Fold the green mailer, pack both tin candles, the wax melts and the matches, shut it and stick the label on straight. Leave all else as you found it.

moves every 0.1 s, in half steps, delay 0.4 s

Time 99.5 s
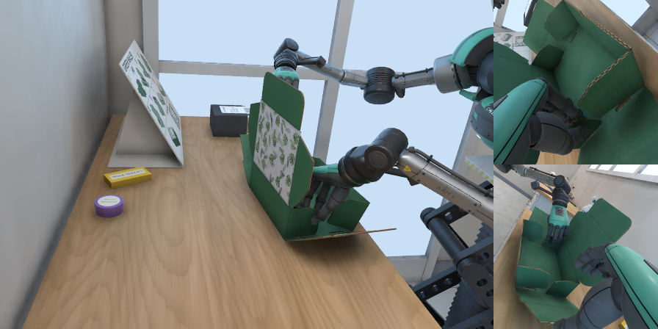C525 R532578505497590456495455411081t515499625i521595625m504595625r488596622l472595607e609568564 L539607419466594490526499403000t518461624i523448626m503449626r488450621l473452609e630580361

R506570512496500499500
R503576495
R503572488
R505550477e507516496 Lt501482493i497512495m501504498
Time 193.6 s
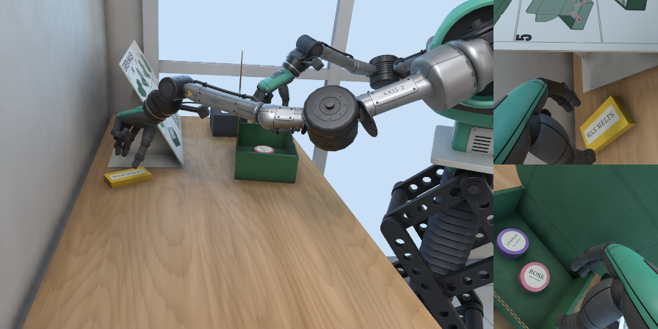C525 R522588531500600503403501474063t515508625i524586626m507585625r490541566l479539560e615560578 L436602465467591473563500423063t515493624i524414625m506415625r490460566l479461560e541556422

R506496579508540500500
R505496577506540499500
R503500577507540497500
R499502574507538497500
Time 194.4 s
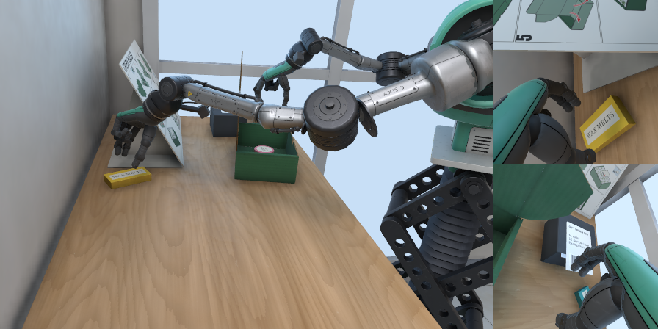C525 R525586563506599510405502530063t515508625i524586626m507585625r490541566l479539560e622558584 L436602465467591473563500423063t515493624i524414625m506415625r490460566l479461560e541556422

R490530561507538497500
R489538557505538497500
R488544553507540497500
R486550550506540499500
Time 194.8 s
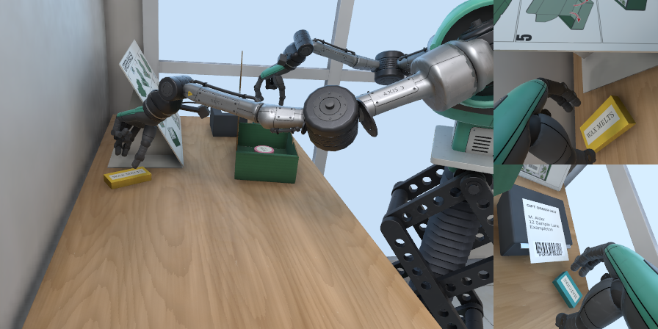C525 R524589578510599512417502556063t515508625i524586626m507585625r490541566l479539560e620557584 L436602465467591473563500423063t515493624i524414625m506415625r490460566l479461560e541556422

R488538534506528499500
R494518515
R500502502502502500500
hold
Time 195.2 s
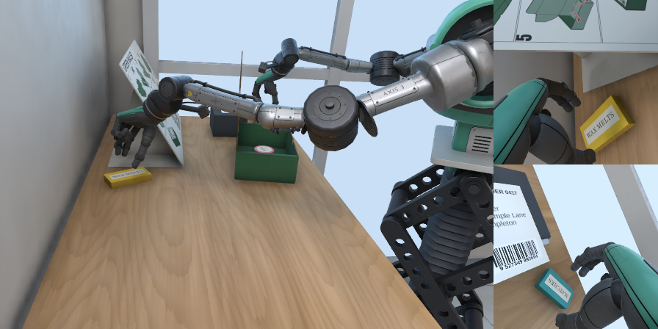C525 R522597589516598512436501577063t515508625i524586626m507585625r490541566l479539560e615557580 L436602465467591473563500423063t515493624i524414625m506415625r490460566l479461560e541556422

Lt500501500i500499500m500499500
L500502500t500505500i500495500m500494500
L500508500500502500500
L500512500i500496500
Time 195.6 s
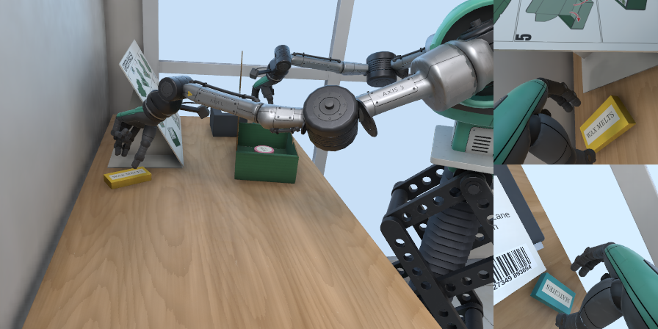C525 R521601592517598512443500582063t515508625i524586626m507585625r490541566l479539560e612557577 L436602465467591473563500423063t515493624i524414625m506415625r490460566l479461560e541556423

L502512500
L501510502
L502510500500502500500
L500512500
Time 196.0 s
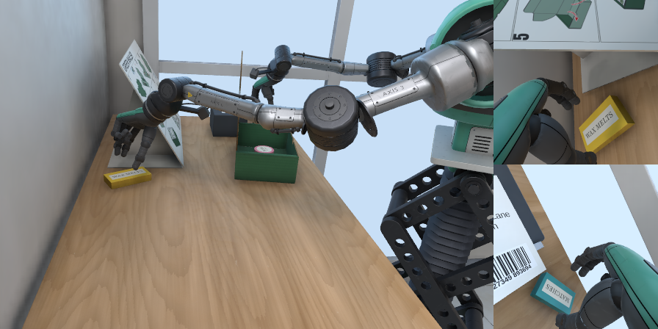C525 R521601592517598512443500582063t515508625i524586626m507585625r490541566l479539560e612557577 L436602465467591473563500422071t515496624i524410626m506410625r490460566l479461560e541556423

L500512500
L500512502
L501510502
L502510500
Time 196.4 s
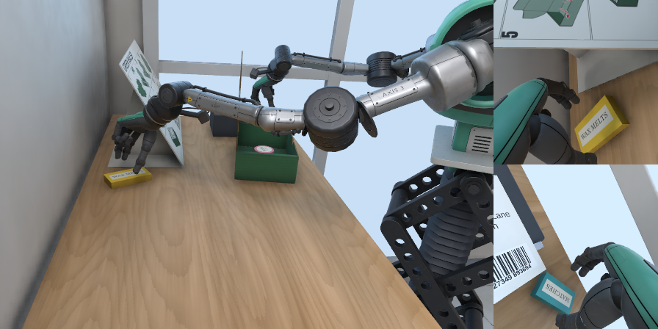C525 R521601592517598512443500582063t515508625i524586626m507585625r490541566l479539560e612557577 L436605465467591474562500422073t515497624i524409626m506409625r490460566l479461560e541556423

L500512500
L500512500
L500512500
L500512500
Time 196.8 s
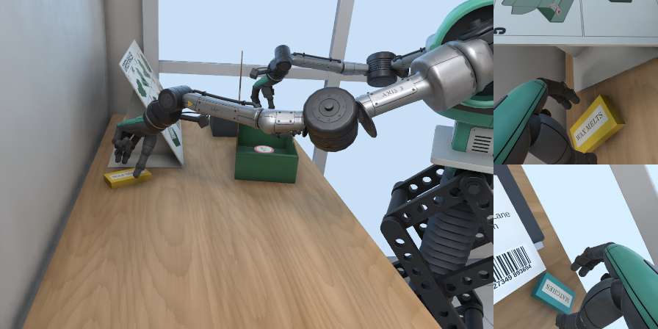C525 R521601592517598512443500582063t515508625i524586626m507585625r490541566l479539560e612557577 L436608465467591474562500421073t515497624i524409626m506409625r490460566l479461560e542557424

L500512500
L500510500
L500510500
L502512500
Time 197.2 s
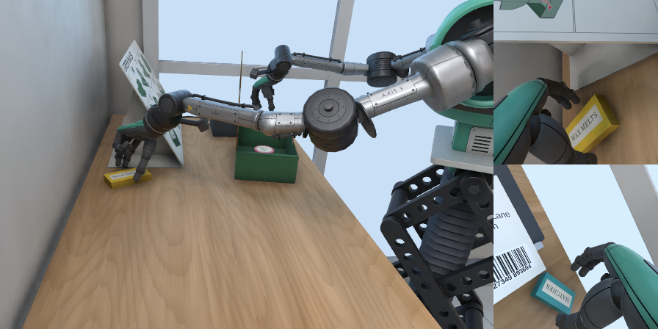C525 R521601592517598512443500582063t515508625i524586626m507585625r490541566l479539560e612557577 L436610465467591474562500421073t515497624i524409626m506409625r490460566l479461560e542557425

L502512500
L500512500
L500500500
L500498498
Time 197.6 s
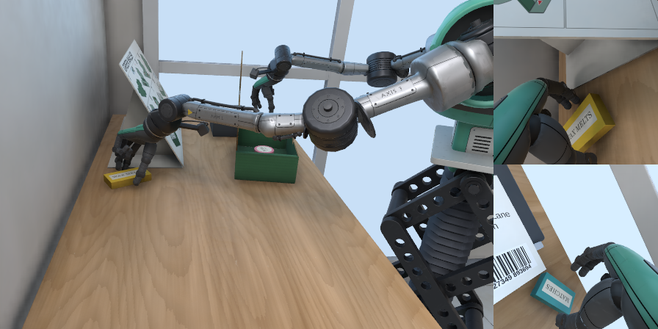C525 R521601592517598512443500582063t515508625i524586626m507585625r490541566l479539560e612557577 L436613465467591474562500421073t515497624i524409626m506409625r490460566l479461560e542557426

hold
hold
hold
hold
